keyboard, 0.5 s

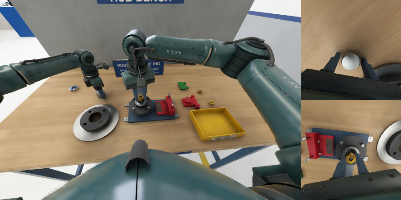R -43 304 316, 0 100 1, -91 0 -43, 28. L -287 393 431, 0 100 0, 66 0 -75, 61. Base. Head -5 46. Camera 410, 0 72 69, 100 0 0

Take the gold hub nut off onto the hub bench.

R> r1 q43 x13
